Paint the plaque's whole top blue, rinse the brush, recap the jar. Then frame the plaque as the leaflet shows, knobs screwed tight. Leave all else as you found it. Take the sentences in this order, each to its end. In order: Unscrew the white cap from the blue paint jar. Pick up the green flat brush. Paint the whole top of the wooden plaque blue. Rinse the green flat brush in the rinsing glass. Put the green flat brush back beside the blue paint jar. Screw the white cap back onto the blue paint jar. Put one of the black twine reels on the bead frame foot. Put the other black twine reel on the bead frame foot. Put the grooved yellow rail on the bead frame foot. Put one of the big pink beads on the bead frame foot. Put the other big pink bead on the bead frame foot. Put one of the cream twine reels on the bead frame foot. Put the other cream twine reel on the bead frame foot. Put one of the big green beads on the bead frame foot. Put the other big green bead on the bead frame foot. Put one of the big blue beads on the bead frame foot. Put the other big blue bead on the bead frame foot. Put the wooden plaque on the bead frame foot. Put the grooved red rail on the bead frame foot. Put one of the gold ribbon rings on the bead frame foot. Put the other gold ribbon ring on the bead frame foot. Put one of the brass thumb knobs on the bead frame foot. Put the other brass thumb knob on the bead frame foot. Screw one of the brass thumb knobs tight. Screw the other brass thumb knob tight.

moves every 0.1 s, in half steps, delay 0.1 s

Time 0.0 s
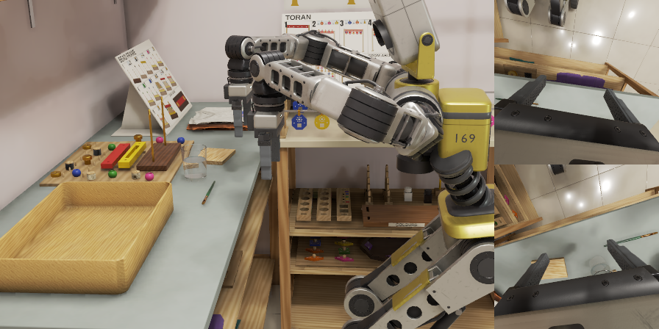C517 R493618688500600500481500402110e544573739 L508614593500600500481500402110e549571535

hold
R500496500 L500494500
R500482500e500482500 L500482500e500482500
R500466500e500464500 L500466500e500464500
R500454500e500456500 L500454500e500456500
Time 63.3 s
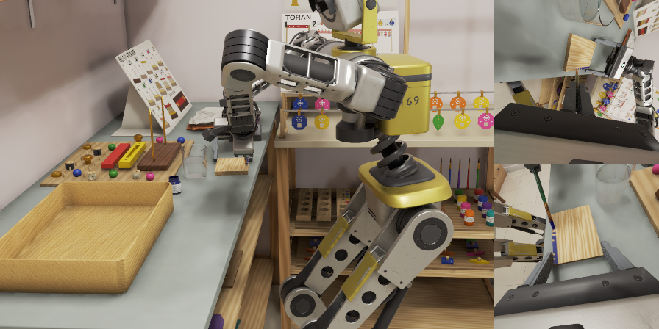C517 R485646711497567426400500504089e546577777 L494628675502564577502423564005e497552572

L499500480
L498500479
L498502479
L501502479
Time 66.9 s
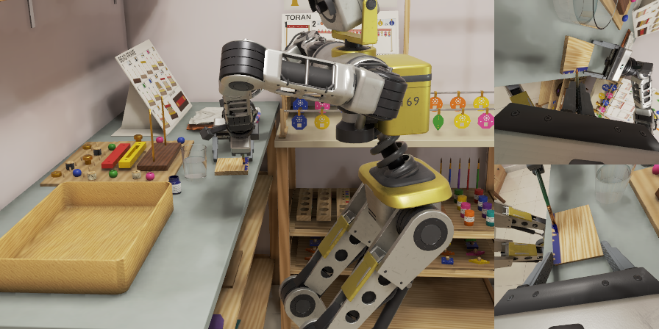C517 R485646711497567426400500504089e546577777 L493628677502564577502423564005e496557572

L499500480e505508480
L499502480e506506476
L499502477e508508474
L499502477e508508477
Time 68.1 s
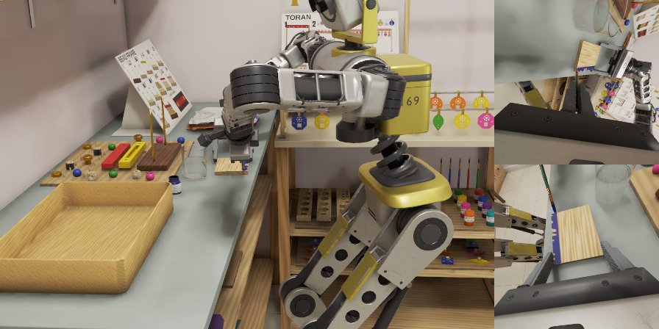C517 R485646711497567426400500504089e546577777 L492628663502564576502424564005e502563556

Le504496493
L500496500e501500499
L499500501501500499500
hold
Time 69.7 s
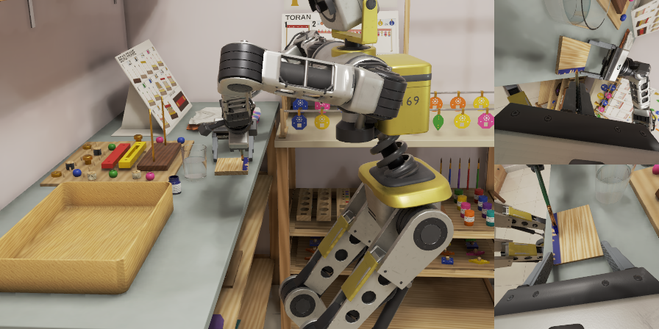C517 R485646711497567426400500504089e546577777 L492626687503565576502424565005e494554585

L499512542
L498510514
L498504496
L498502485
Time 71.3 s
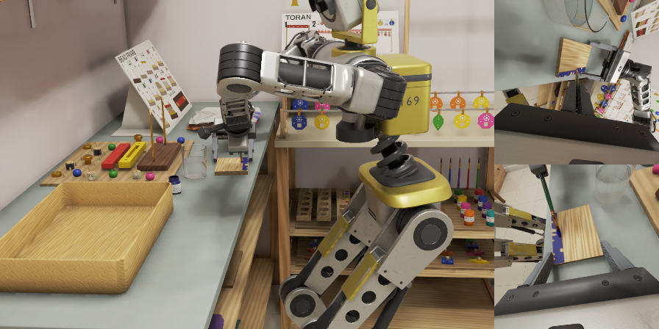C517 R485646711497567426400500504089e546577777 L491628681502563577502423563005e495557575

L499500480
L498500479
L498502479
L499502480
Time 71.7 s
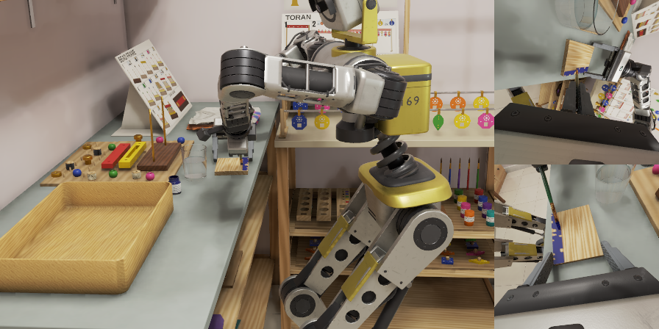C517 R485646711497567426400500504089e546577777 L491628676502564577502423564005e496559569

L501502479
L499500477
L499502477
L498500479
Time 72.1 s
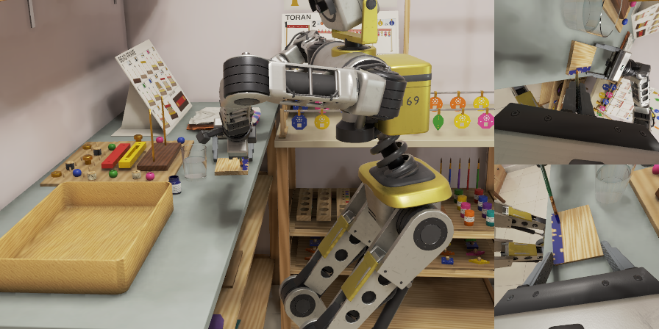C517 R485646711497567426400500504089e546577777 L491628671502564577502423564005e498561564

L498502479
L498502479
L499502480
L501502479
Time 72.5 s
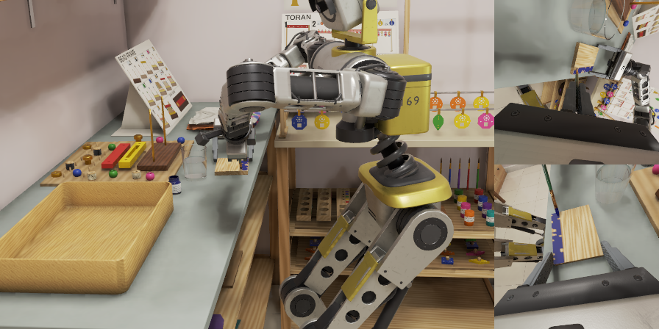C517 R485646711497567426400500504089e546577777 L490628667502564577502423564005e500563559

L501500479
L500490486
L498482493
L499486499
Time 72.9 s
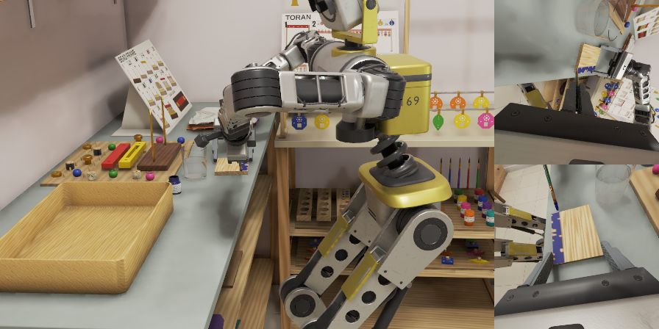C517 R485646711497567426400500504089e546577777 L490626663502564576502423564005e502563555

hold
hold
hold
hold
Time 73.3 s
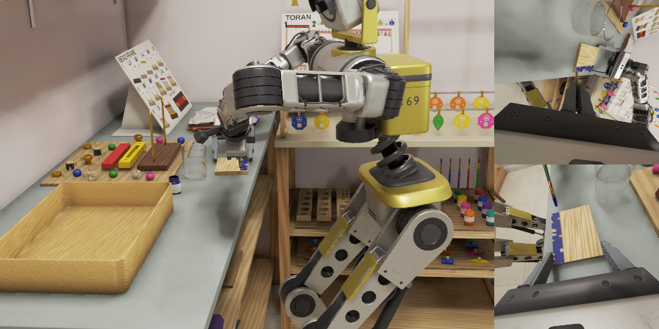C517 R485646711497567426400500504089e546577777 L490625663502564576502423564005e502563555

hold
hold
hold
hold
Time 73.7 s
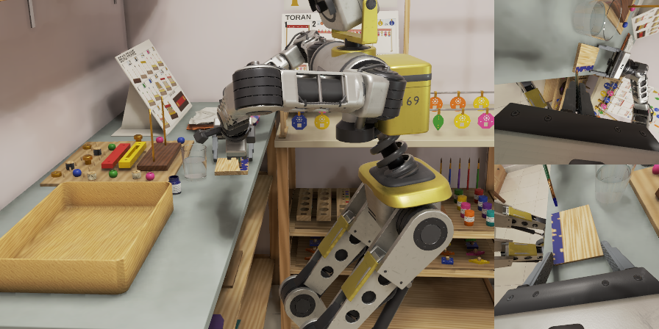C517 R485646711497567426400500504089e546577777 L490625663502564577502423564005e502563555

hold
hold
hold
hold
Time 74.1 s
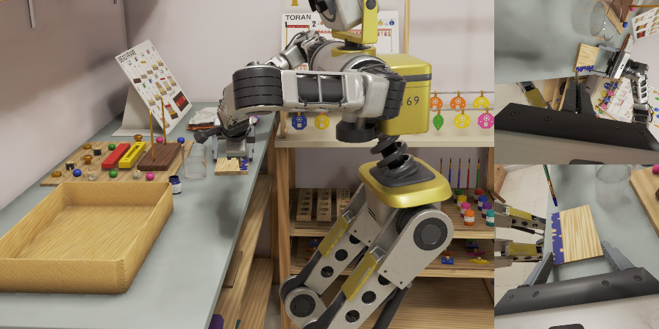C517 R485646711497567426400500504089e546577777 L490625663502564577502423564005e502563555

hold
hold
hold
hold
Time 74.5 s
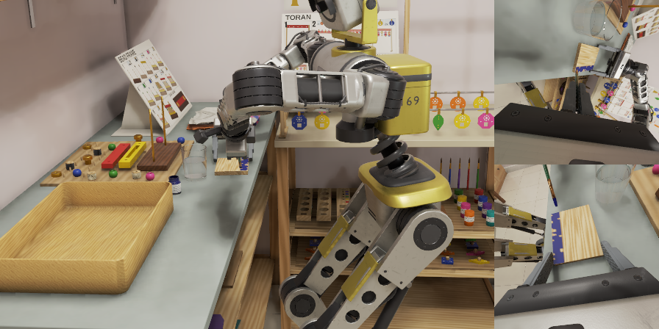C517 R485646711497567426400500504089e546577777 L490625663502564577502423564005e502563555

hold
hold
hold
hold
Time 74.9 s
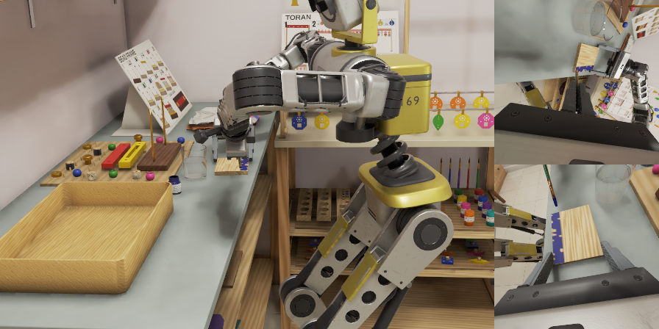C517 R485646711497567426400500504089e546577777 L490625663502564577502423564005e502563555

hold
hold
hold
hold
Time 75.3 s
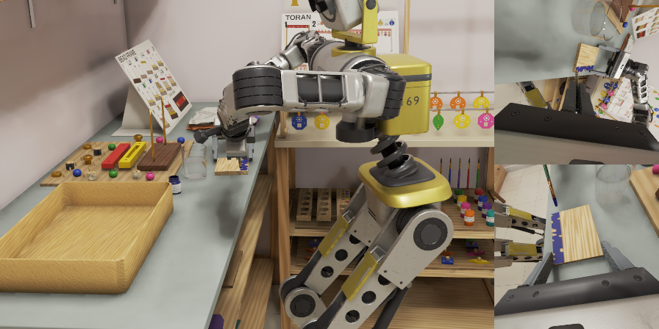C517 R485646711497567426400500504089e546577777 L490625663502564577502423564005e502563555

hold
hold
hold
hold
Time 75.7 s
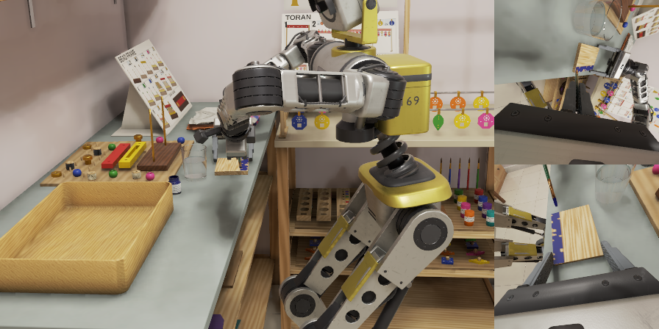C517 R485646711497567426400500504089e546577777 L490625663502564577502423564005e502563555

hold
hold
hold
hold
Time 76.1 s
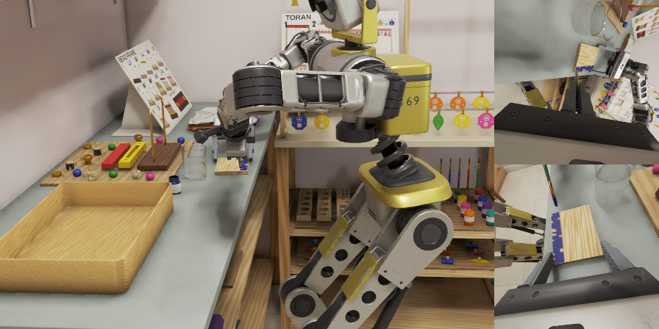C517 R485646711497567426400500504089e546577777 L490625663502564577502423564005e502563555

hold
hold
hold
hold
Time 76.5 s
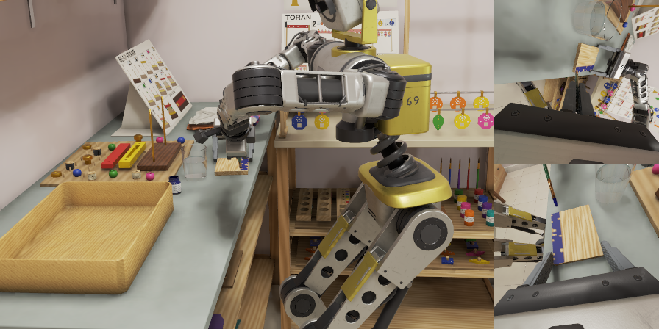C517 R485646711497567426400500504089e546577777 L490625663502564577502423564005e502563555

hold
hold
hold
hold
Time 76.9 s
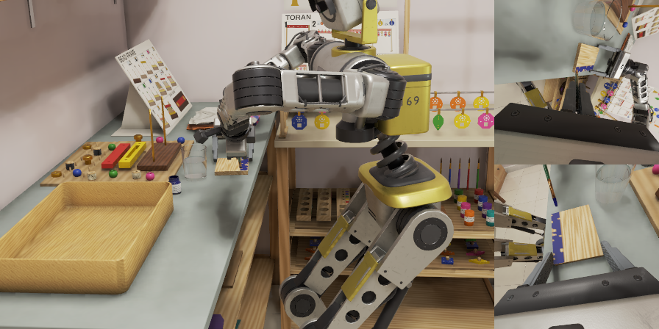C517 R485646711497567426400500504089e546577777 L490625663502564577502423564005e502563555

hold
hold
hold
hold
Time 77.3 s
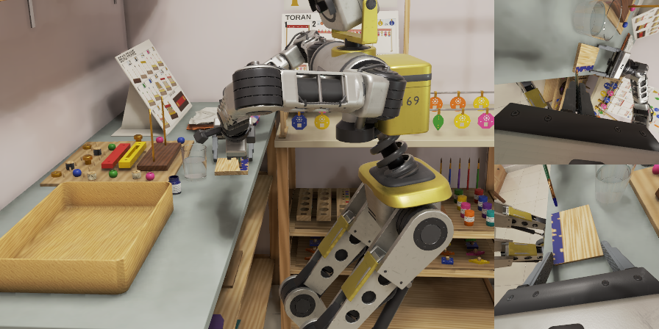C517 R485646711497567426400500504089e546577777 L490625663502564577502423564005e502563555

hold
hold
hold
hold
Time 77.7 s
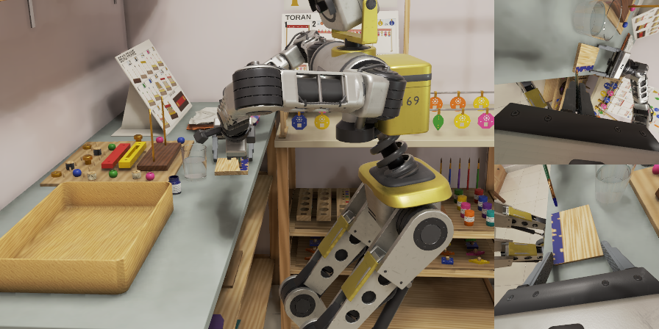C517 R485646711497567426400500504089e546577777 L490625663502564577502423564005e502563555

hold
hold
hold
hold
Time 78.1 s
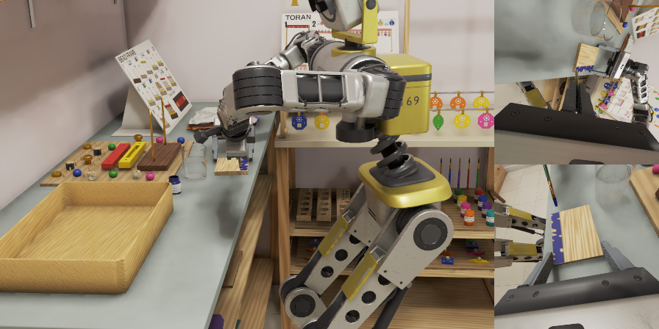C517 R485646711497567426400500504089e546577777 L490625663502564577502423564005e502563555

hold
hold
hold
hold
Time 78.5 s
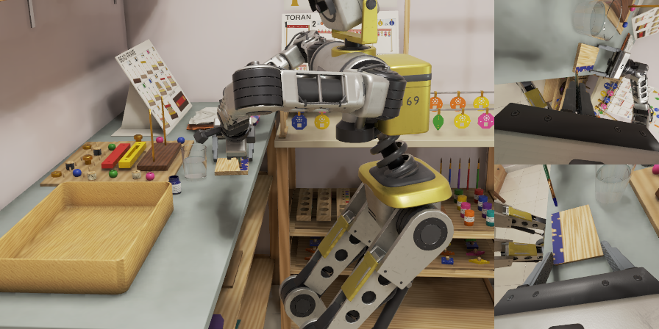C517 R485646711497567426400500504089e546577777 L490625663502564577502423564005e502563555

hold
hold
hold
hold
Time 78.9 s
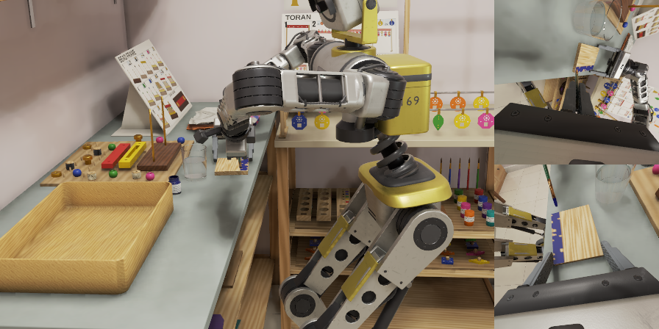C517 R485646711497567426400500504089e546577777 L490625663502564577502423564005e502563555

hold
hold
hold
hold
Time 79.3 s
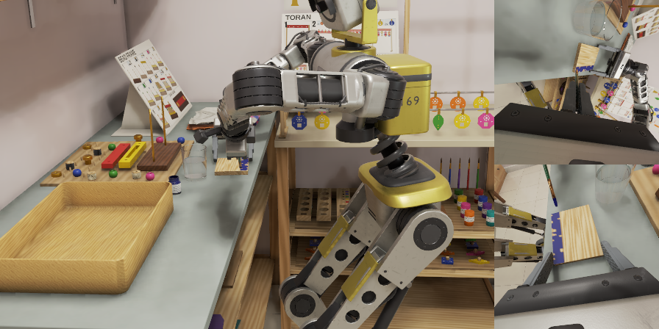C517 R485646711497567426400500504089e546577777 L490625663502564577502423564005e502563555

hold
hold
hold
hold
